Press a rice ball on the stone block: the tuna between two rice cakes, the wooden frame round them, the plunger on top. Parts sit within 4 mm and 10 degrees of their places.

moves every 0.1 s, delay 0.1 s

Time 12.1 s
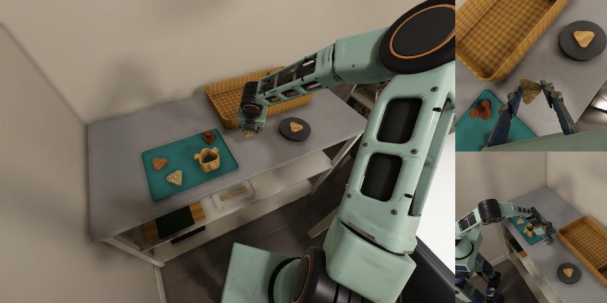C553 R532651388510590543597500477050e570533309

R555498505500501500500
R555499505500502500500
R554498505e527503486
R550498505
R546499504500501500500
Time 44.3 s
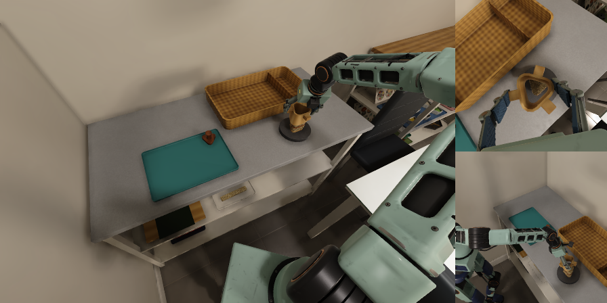C553 R582640404503591541600500491099e600544297

hold
hold
hold
R499504503
R499508506
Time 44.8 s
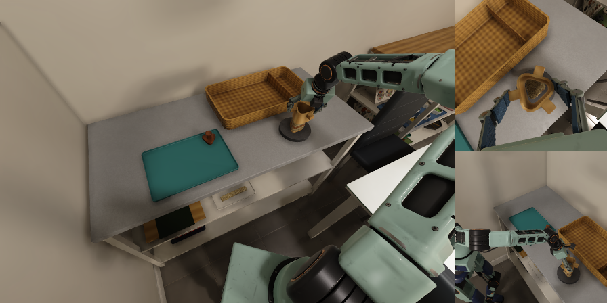C553 R583640405504591542600500491099e600544297

R499511505
R499512502
R500513500
R501513500
R500513500
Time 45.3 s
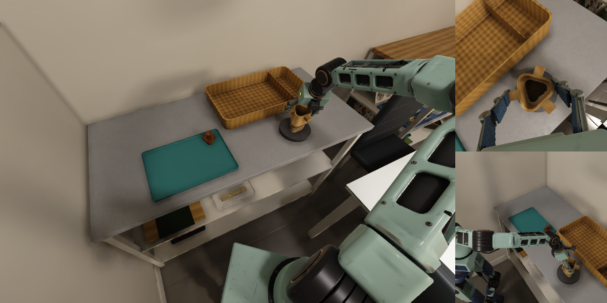C553 R583646407504591542600500491099e600547300

R499513500
R500513499
R500513500
R500513500
R500512500
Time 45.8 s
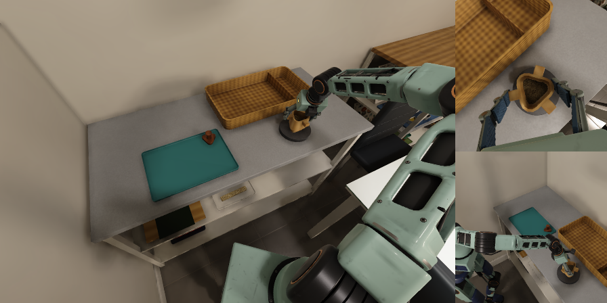C553 R583653407504591542600500491099e600550302

R500509499
R500506500500499500519
R500504500
hold
hold
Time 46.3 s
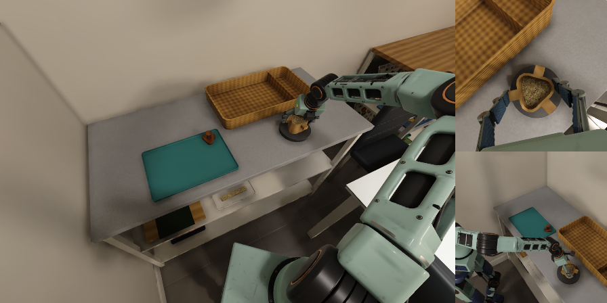C553 R583658407503591542600500492113e600552303

hold
hold
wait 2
R500490500
R500479500500500500497e502493493
R497469499
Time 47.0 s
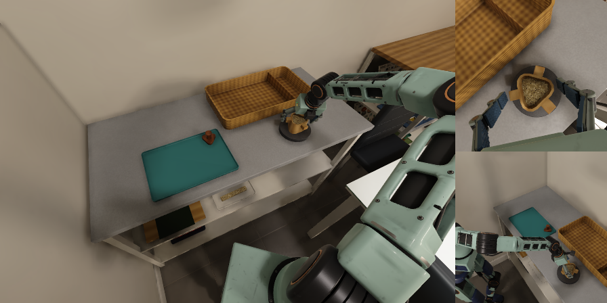C553 R583655407503591542600500492118e600552303

R491466497500500500479
R473472494500497500500
R456482489500495500460
R448491487500493500500
R446496486500492500467e486488503
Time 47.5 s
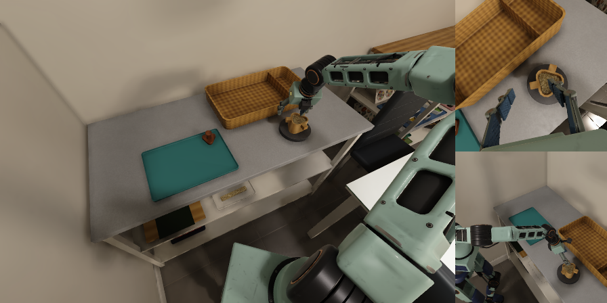C553 R567641403501591542600500498071e595540299

R445498486500492501500
R445498486500492501500
R445498485500492500500
R446498485500492500500
R446497486500491501500e483496508
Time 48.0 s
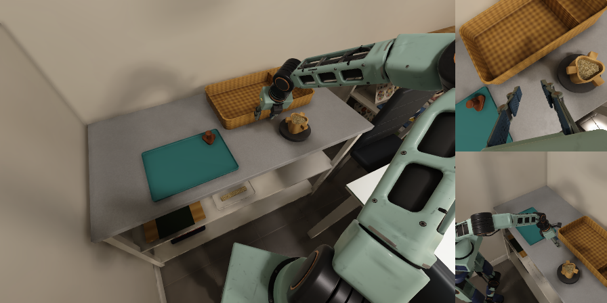C553 R540640396495590543599500512052e587535301

R446497486500491501500e483498509
R445498485500492500500e480497510
R446498486500492500500
R446499486500492501500
R448500487500492501500
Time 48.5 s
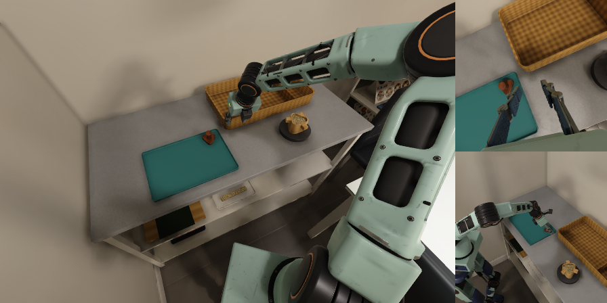C553 R510639388488590542596500527052e576533306

R452506490500493500500
R458513495500494500500
R468520502e482517519
R478523507501498501500
R489523508
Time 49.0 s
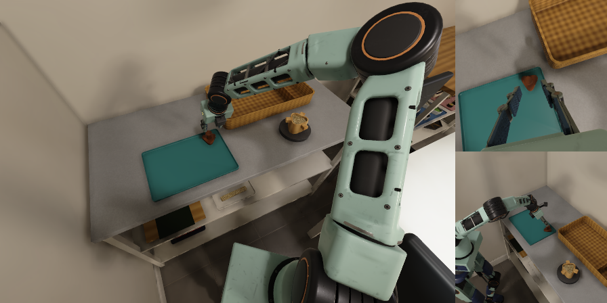C553 R488645386484590540593500536052e563537315

R494518508
R498511505500500500500
hold
hold
hold
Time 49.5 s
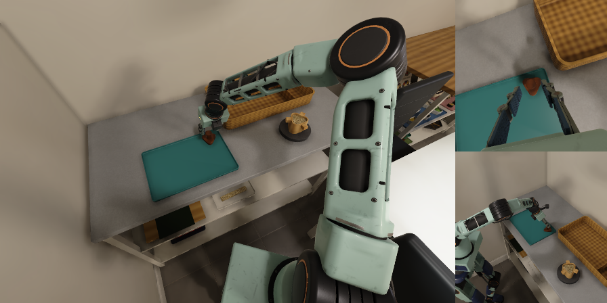C553 R485652388484590541593500537052e559542320

R499507503
R497515505
R496519507
R496518507
R498515505
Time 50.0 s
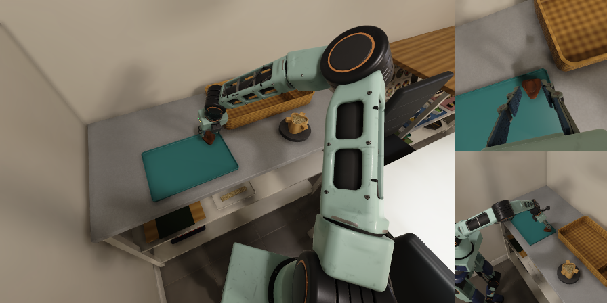C553 R484659391484590540593500537052e557547323

R498509504
R499505502
hold
hold
R500499500501500500473
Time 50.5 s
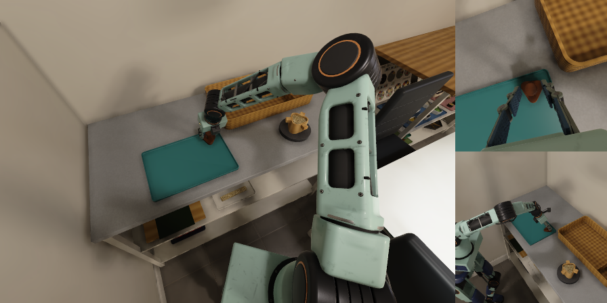C553 R483662392484590541593500537052e556549324

hold
hold
hold
hold
hold
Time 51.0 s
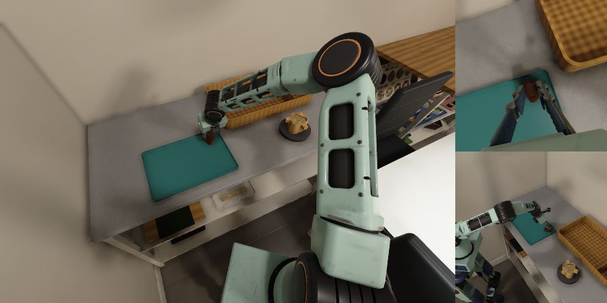C553 R483661392484590541593500537028e556549324

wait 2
R500491500e505498498
R500480500
R501469500
R502464500
R514461502499503500500
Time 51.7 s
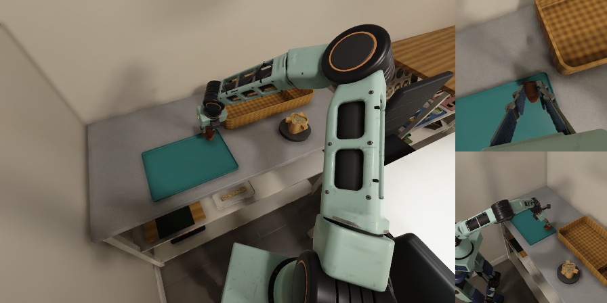C553 R484651392483589542593500537028e558545322

R527464504499506500500
R541475506500509500500e522484483
R550489507500512500500e522489485
R555497507500514500500e520490485
R556499507500515500500e517491486
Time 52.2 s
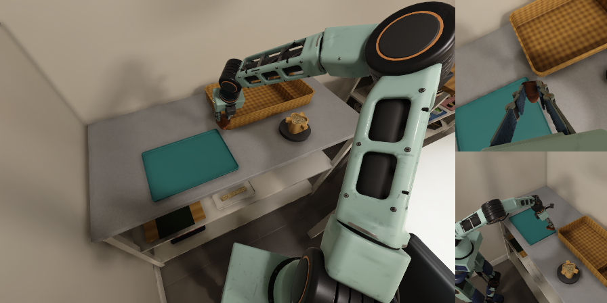C553 R503638394490590543598500522028e567536313

R555500506500515499500e515493488
R554500506500515499500
R555500506500515499500
R555499506500515500500
R556499507500514500500
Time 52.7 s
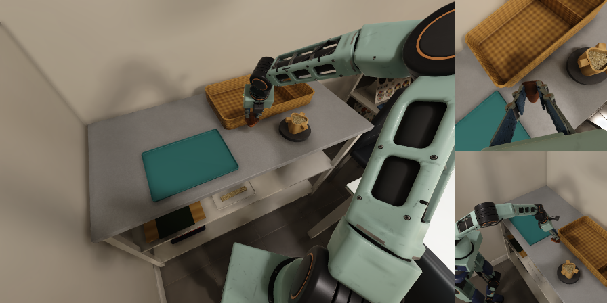C553 R533638398503590544600500494028e575532306

R555499507500514499500
R554500506500515499500e513503494
R554500506500515499500
R550500505500513500500
R545499505500511500500
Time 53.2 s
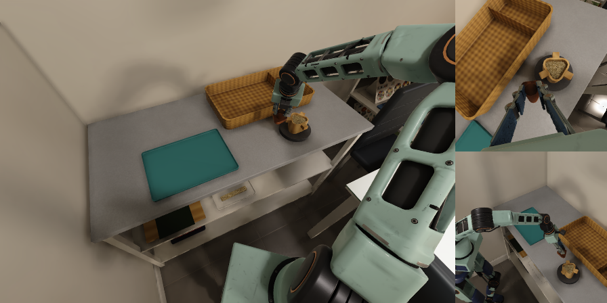C553 R563638401514590542595500468028e583533302

R539499504500508499500
R533499504500505499500
R527500503500503500500
R520500502
R511500501
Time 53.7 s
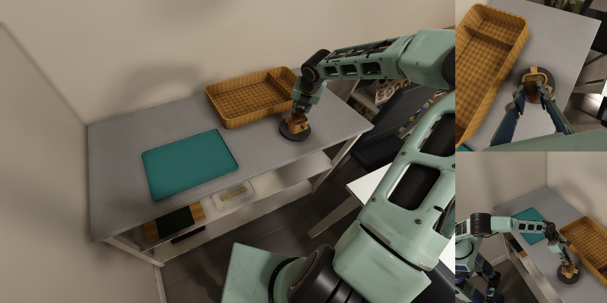C553 R582638403519590540590500457028e589535300

R503500501501500499500
hold
hold
R501502503
R502505506
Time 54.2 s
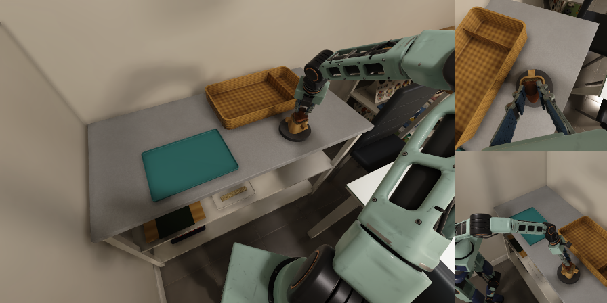C553 R583638403520589540590499457028e589535300

R502508507
R502509505
R501510502500500500500
R501510501
R500509500
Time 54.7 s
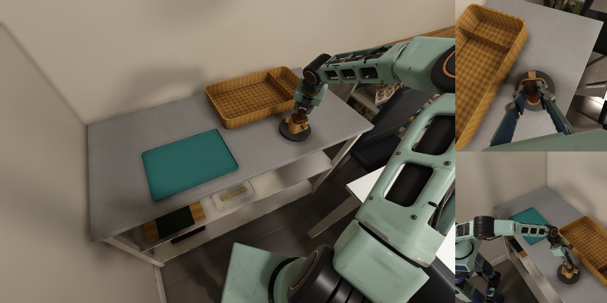C553 R584642406519590540590500457028e589538303

R500506500500500500524
R500503500
R500502500
hold
hold
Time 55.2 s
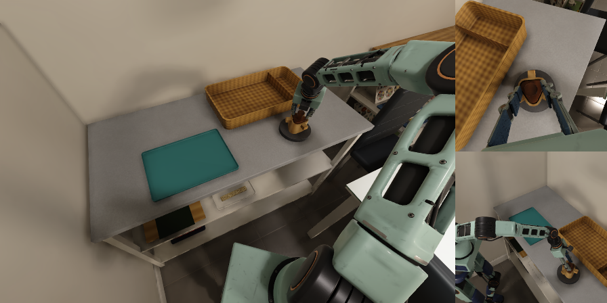C553 R584645406520590540590499457053e589540304

hold
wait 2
R498492496e503497495
R496483492e502490490
R494475488
R493472485
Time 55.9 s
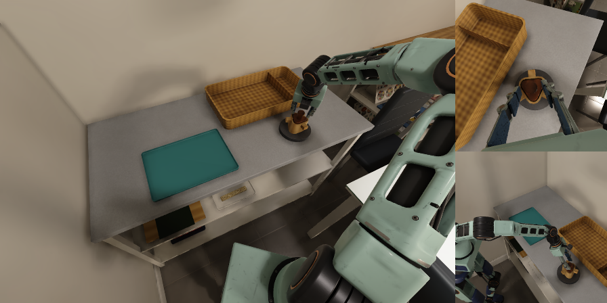C553 R583640403520589540590499457052e589535300

R491471481
R490472478
R490476479
R492480482
R493484485
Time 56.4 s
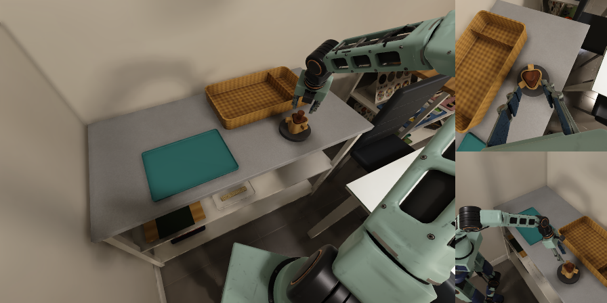C553 R578627394520589541590499457052e586525290

R495488489
R497493494
hold
hold
hold
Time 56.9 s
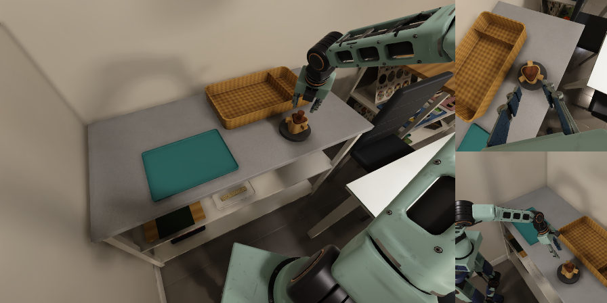C553 R576621389520589540590499457052e584520285

hold
hold
hold
hold
hold
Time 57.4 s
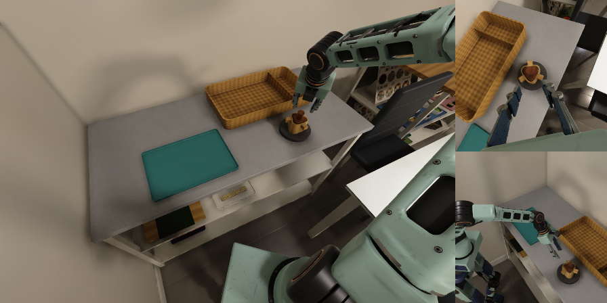C553 R576621389520590540590499457052e584520285

hold
hold
hold
hold
hold
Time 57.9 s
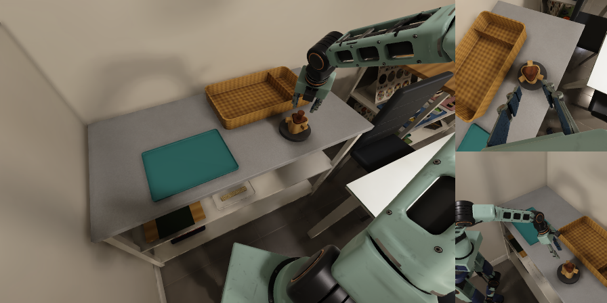C553 R576621389520590540590499457052e584520285

done
